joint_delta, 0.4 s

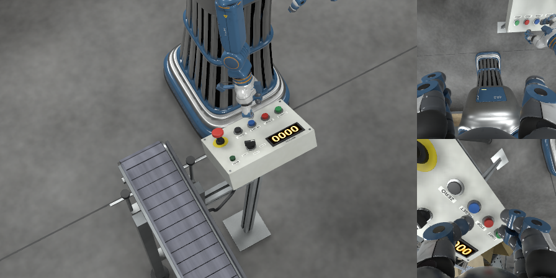R joints -1 58 -21 103 -51 -8 -99, 537 -230 102, 39 7 -92, -72 65 -25, 37, tips 0 -30 116, 15 30 117, -15 30 117. L joints -31 31 -5 97 -17 62 126, 448 14 401, 0 0 -100, 0 -100 0, 115, tips 0 72 116, 15 -71 117, -15 -71 117. Torso joints 403. Camera 1276 -778 1913, -36 19 -91, 48 88 -1

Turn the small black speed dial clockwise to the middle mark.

R644463669383401654409489t500509498i500493499m500493499 L501498500503500498499500
